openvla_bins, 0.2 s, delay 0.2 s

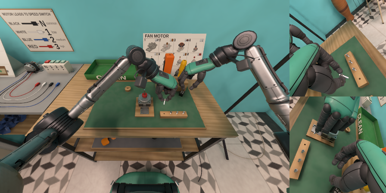R 199 -45 449, 0 68 74, -97 -19 17, 20, tips 15 29 124, 23 64 125, 6 64 125, -10 40 66, -21 39 59. L 90 10 420, 8 67 74, -100 4 7, 0, tips 15 -34 124, 16 -55 126, 6 -44 72, -10 -40 64, -22 -39 58. Base. Head 0 39. Camera 455, 0 -68 -74

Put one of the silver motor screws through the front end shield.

128 128 128 128 128 128 54 128 128 128 128 128 128 128 128 128 128 128 128 128 128 128 108 106 129 128 108 106 0 128 128 128 128 128 128 128 128 128 128 128 128 128 128 128 128 128 128 128 128
